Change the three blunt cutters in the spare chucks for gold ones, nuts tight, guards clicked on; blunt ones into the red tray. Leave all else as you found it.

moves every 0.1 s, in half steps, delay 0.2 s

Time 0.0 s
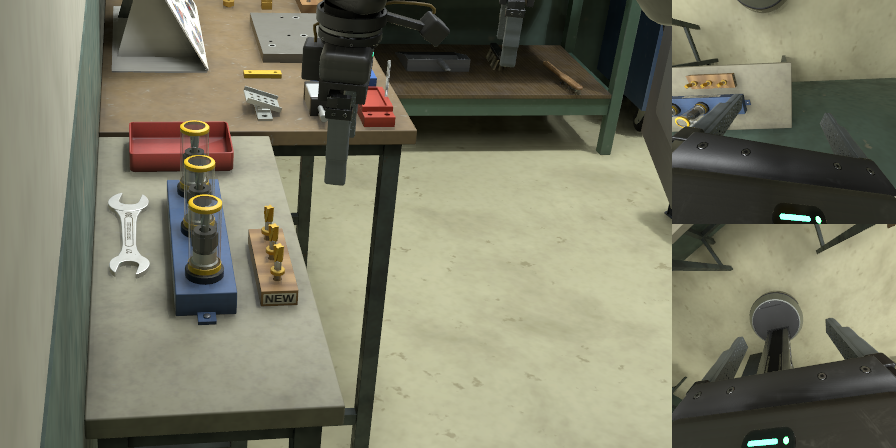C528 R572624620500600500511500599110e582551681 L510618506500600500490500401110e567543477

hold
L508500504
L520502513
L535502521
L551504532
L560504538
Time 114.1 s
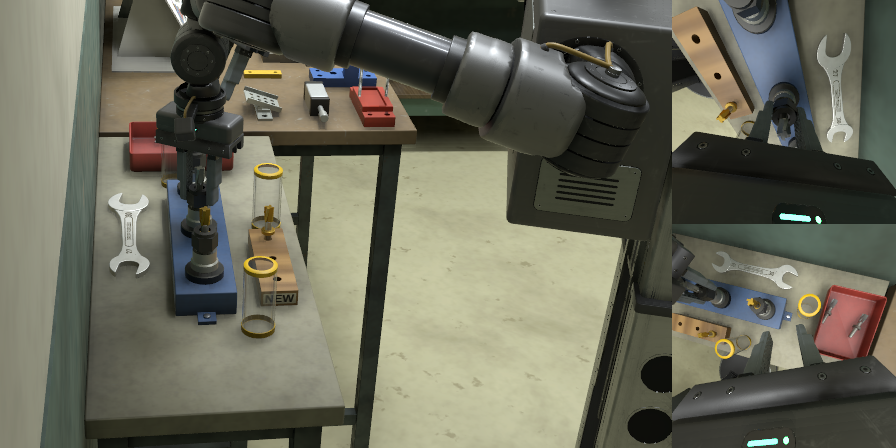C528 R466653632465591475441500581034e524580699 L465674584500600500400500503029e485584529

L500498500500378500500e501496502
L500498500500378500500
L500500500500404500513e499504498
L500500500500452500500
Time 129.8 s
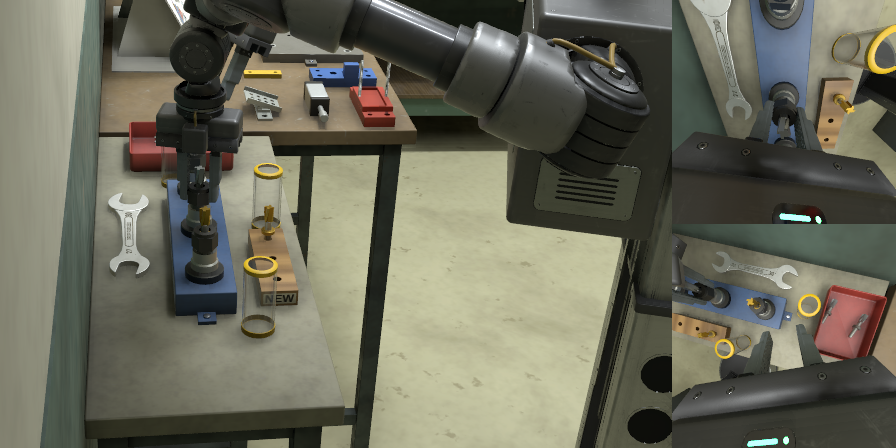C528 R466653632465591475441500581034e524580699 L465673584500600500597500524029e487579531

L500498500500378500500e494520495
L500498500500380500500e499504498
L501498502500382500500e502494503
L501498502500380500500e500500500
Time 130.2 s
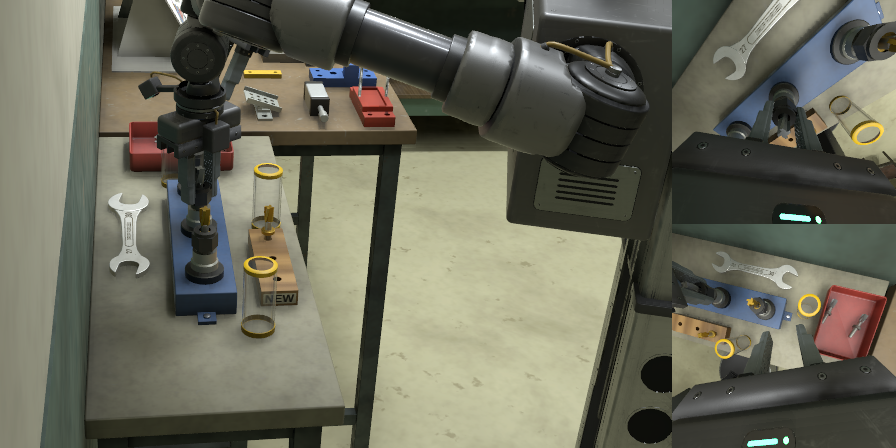C528 R466653632465591475441500581034e524580699 L465673584500600500553500585029e485583529

L501498502500380500500e500502500
L501498502500380500500e500502500
L501498502500382500500e501496502
L501498502500380500500e500498500
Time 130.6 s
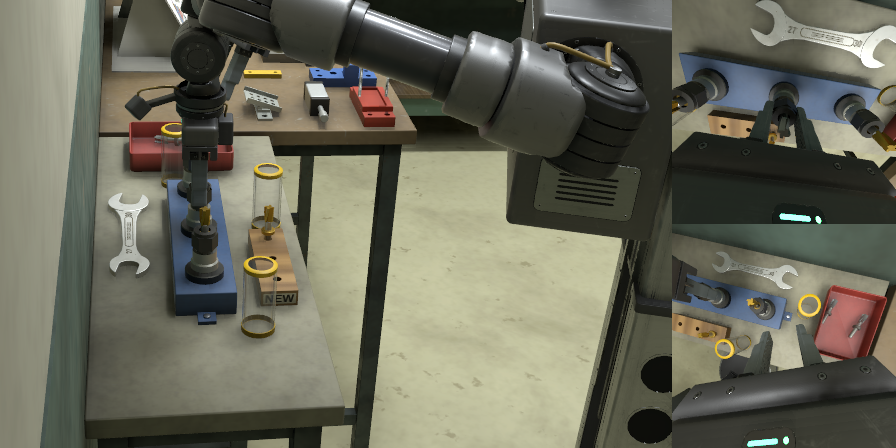C528 R466653632465591475441500581034e524580699 L465673584500600500468500595029e485583529

L501498502500380500500e501496502
L501498502500380500500e501498502
L501498502500380500500e500500500
L501498502500380500500e500500500
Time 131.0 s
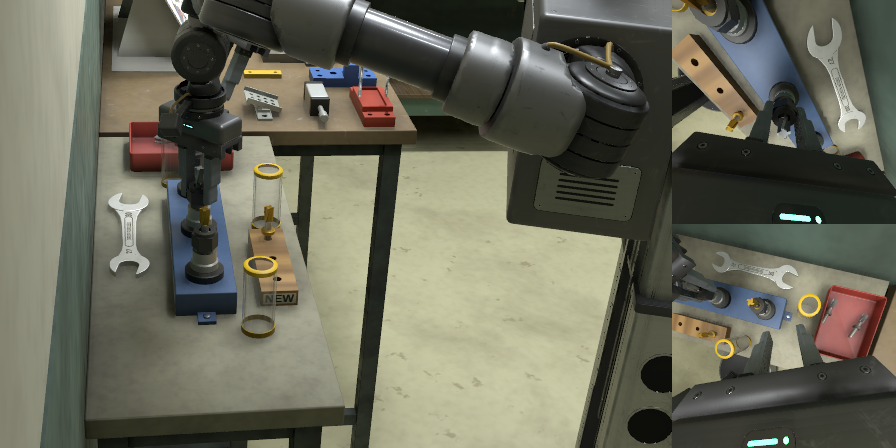C528 R466653632465591475441500581034e524580699 L465673584500600500407500536029e485583530

L501498502500388500513e501498502
L501498502500428500500
hold
L500500500
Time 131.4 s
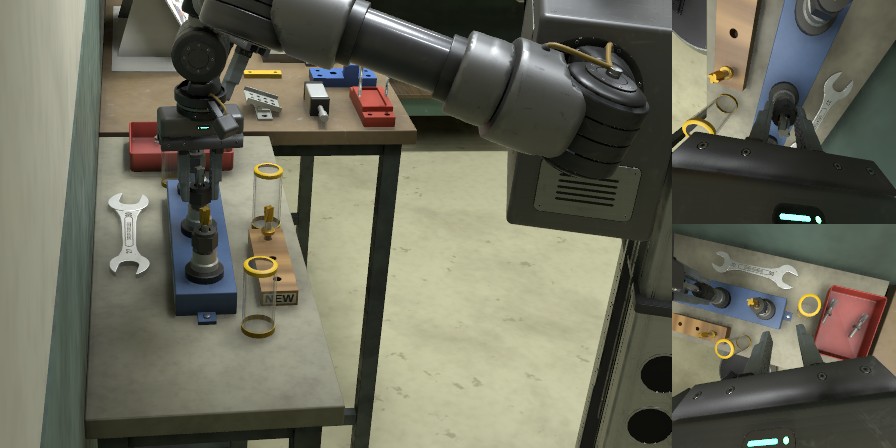C528 R466653632465591475441500581034e524580699 L465673584500600500407500462041e485583530

L499502498500508500500
L500500497500550500500
L502500499500594500500
L500500500500616500500e510470510
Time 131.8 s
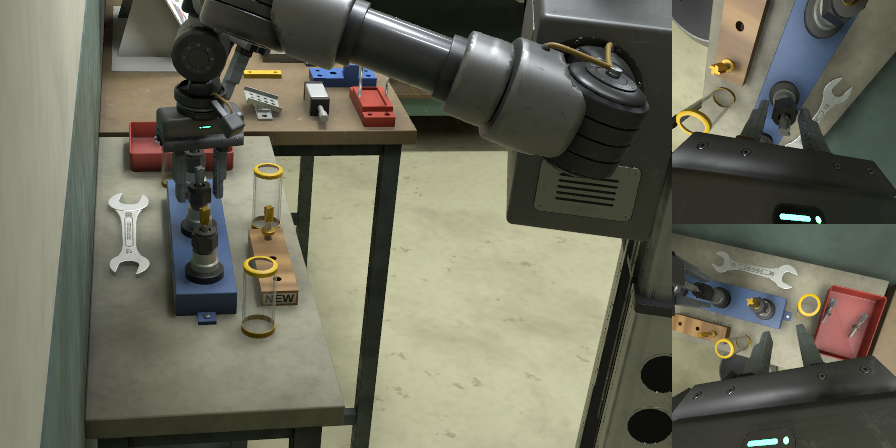C528 R466653632465591475441500581034e524580699 L465673584500600500401500486042e486582530

L501500502500620500500
L500498500500622500500
L500500500500624500500
L499500498500622500500e514470515
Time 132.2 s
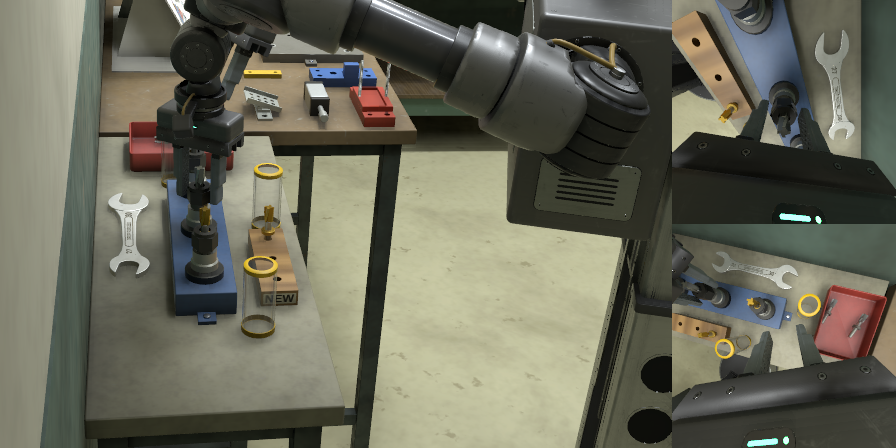C528 R466653632465591475441500581034e524580699 L465673584500600500419500559042e488577532

L502498499500620500500
L502498499500612500500e506486505
L501500502500598500460e500500500
L499500498500560500460
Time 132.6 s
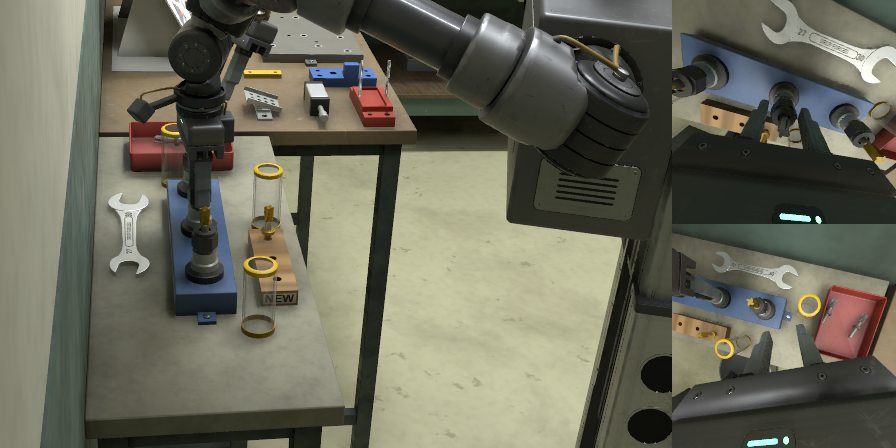C528 R466653632465591475441500581034e524580699 L466673584500600500492500600042e490572534

L499500498500522500460
L500500500500504500464
hold
hold
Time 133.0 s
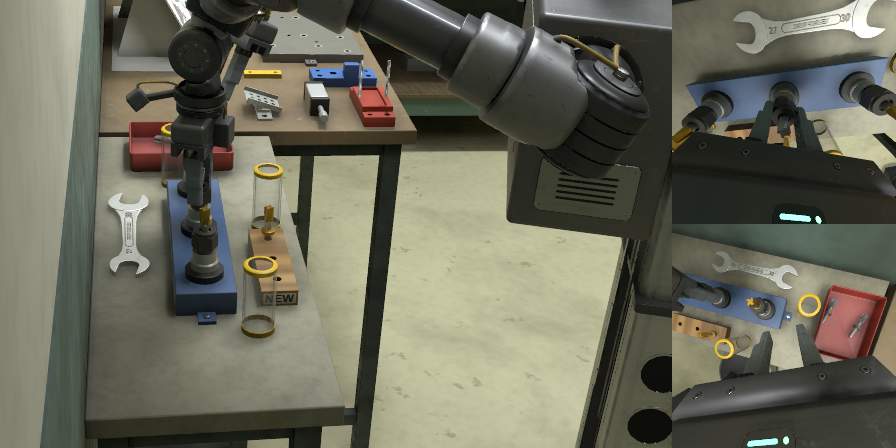C528 R466653632465591475441500581034e524580699 L465673584500600500520500598029e490572535

L500500500500492500500
L500500500500458500500
L500498500500422500500
L501498502500404500500
L501498502500400500500
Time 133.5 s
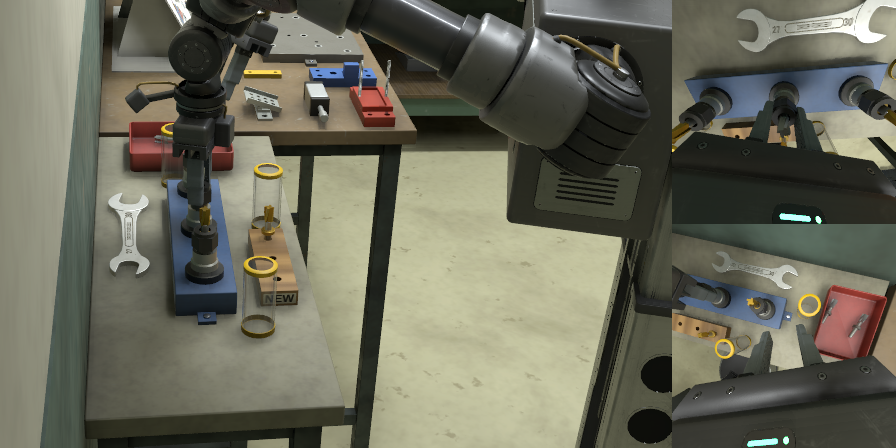C528 R466653632465591475441500581034e524580699 L465673584500600500499500600029e489574533

L501496502500398500500
L501496502500400500500e493518490
L501494502500400500500
L501494502500398500500
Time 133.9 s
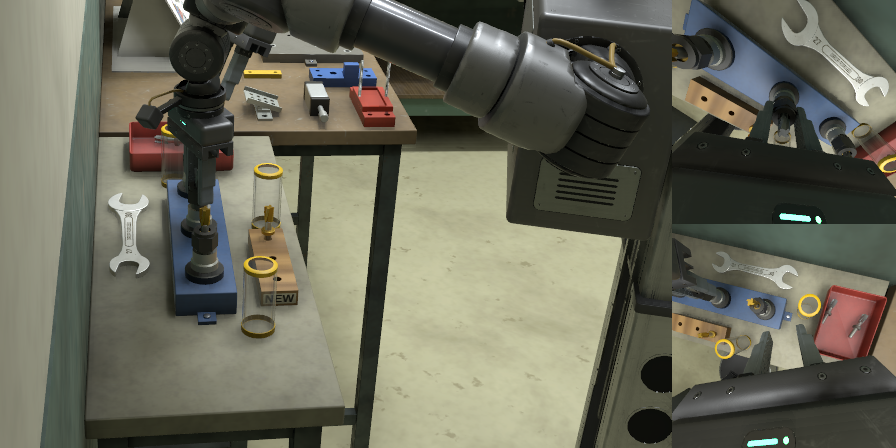C528 R466653632465591475441500581034e524580699 L465673584500600500433500574029e487579531

L501494502500400500500
L501492502500408500500e499504498
L500498500500442500500e501496502
L500500500500478500500
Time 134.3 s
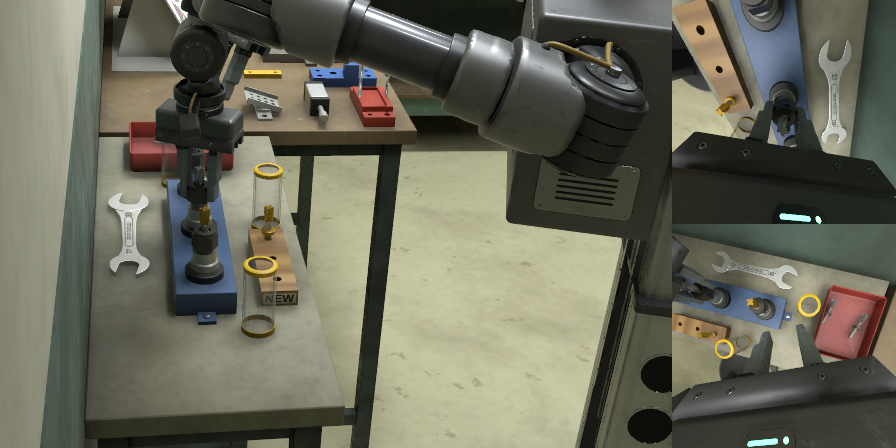C528 R466653632465591475441500581034e524580699 L465672584500600500400500502029e485582529

hold
hold
L501498502
L500496503
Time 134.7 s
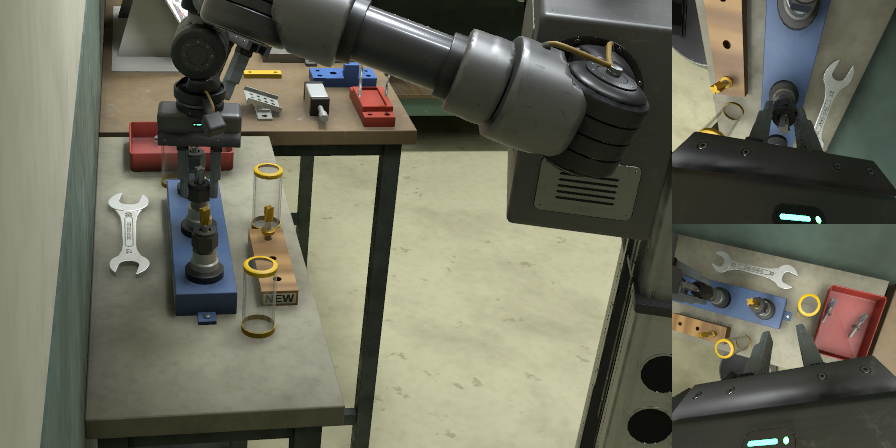C528 R466653632465591475441500581034e524580699 L465672584500600500400500492029e486582530

L497494500
L498496494
L502498496
L504498502
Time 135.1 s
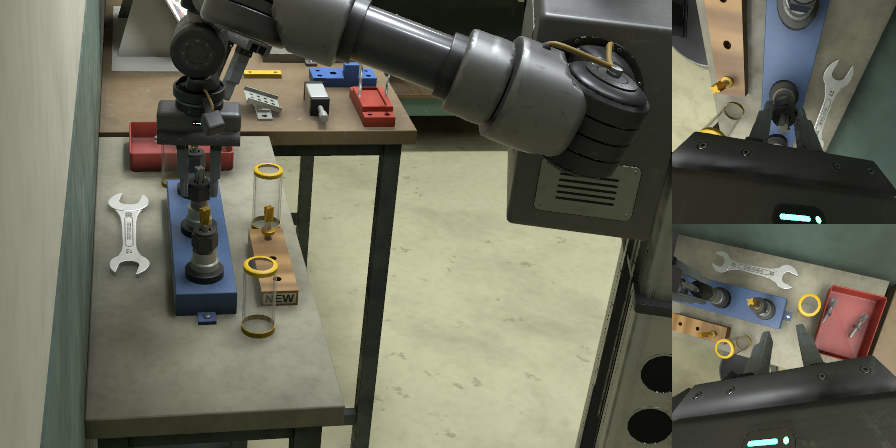C528 R466653632465590475441500581034e524580699 L465671584500600500400500492029e486582529

L500498503
L494498502
L497498500
L499496498
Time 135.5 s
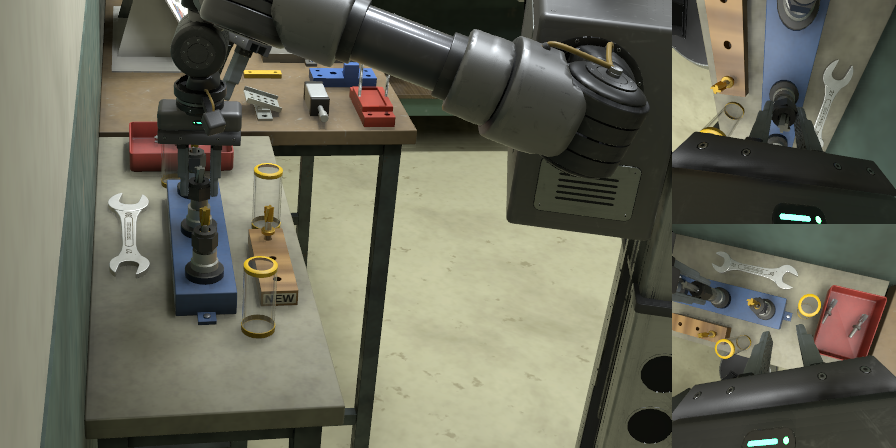C528 R466653632465591475441500581034e524580699 L465671584501600500400501492029e486582530

L500486497
L502476499
L500478500
L500486500
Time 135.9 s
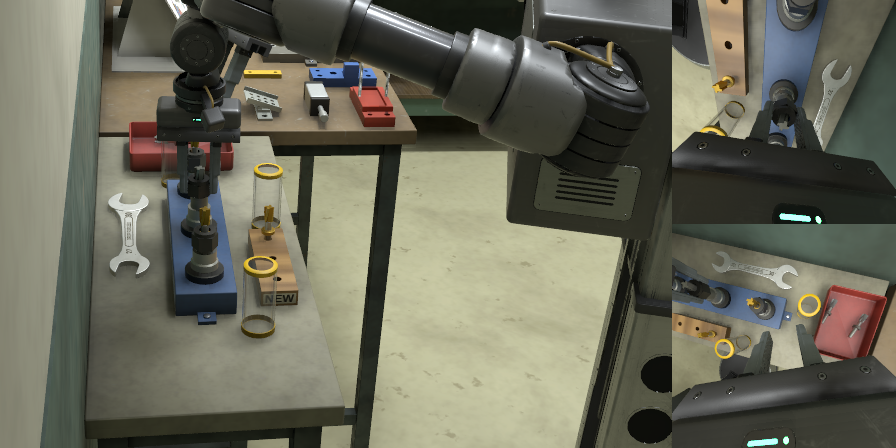C528 R466653632465591475441500581034e524580699 L465669584500600500400500492029e486580529

hold
hold
hold
L502486499e507480502
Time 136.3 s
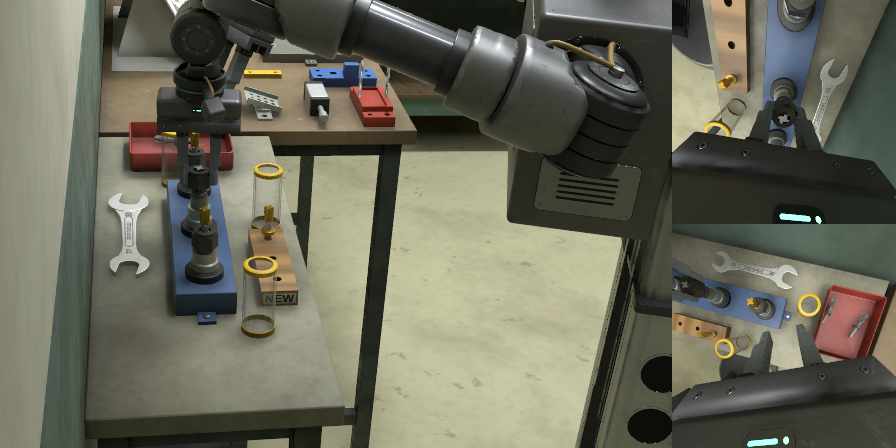C528 R466653632465591475441500581034e524580699 L465667584500600500400500492029e486579529

L502468499e514460505
L503448500e517452503
L502440499
L504448489
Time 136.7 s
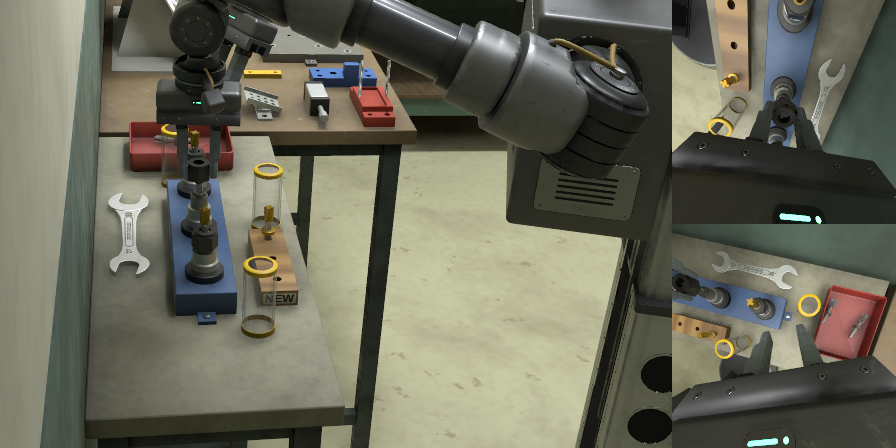C528 R466653632465591475441500581034e524579699 L465661584500600500400500492029e489573529

R499500496 L509464476
R499498478498500501500 L519482449
R499496458498500504500 L530496423
R497494432495500506500 L538500407
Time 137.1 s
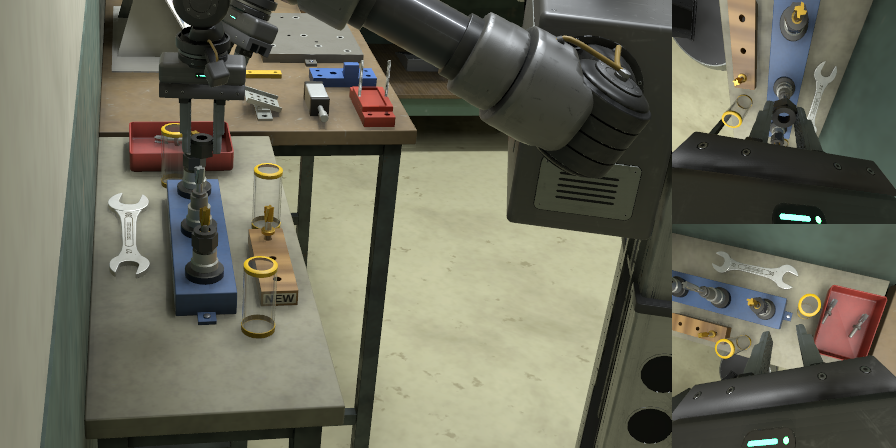C528 R466653631465590475441500581034e524580698 L467653579500600500400500492029e490567523

R497494408493500510500 L540500403e509490401
R495494396491500512500 L540500406e521478410
R496494394491500512500 L536502414e526474424
R496492394491500512500 L528500434
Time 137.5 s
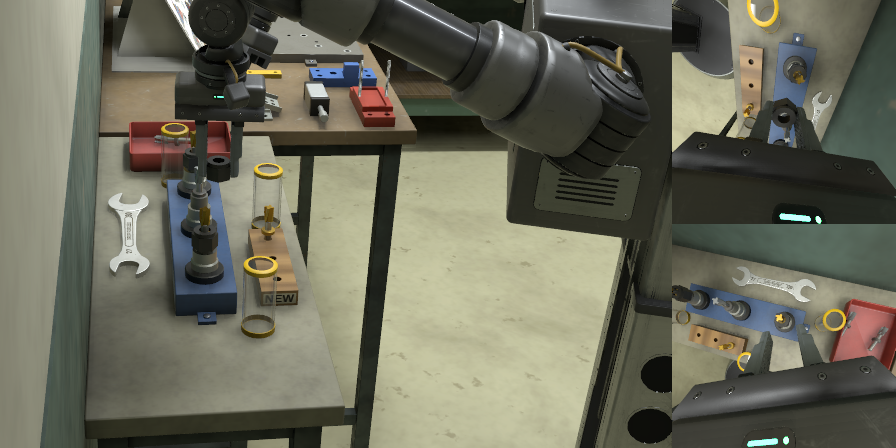C528 R465652610459586470441500581034e517580689 L477653556500600500400500492029e492565502

R496494394491500512500e467500425 L519500456
R495506396491500512500e468506424 L511500477
R497522408493500510500
R499548441496500508500 L500498500
